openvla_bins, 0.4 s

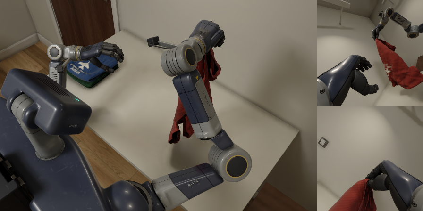R 147 -195 882, 32 10 94, 41 -91 -4, 0, tips 15 40 126, 22 52 126, 5 52 126, -13 47 122, -27 49 109. L -170 -161 1130, 82 47 33, -56 49 67, 58, tips 15 -11 124, 21 -83 125, 4 -83 125, -13 -83 122, -27 -86 109. Base. Camera 1897, 0 -64 -77

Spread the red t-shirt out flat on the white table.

125 112 144 127 130 133 0 128 128 128 128 128 128 128 128 128 128 128 128 128 128 128 141 130 125 102 121 104 153 128 128 128 128 128 128 128 128 128 128 128 128 128 128 128 128 128 128
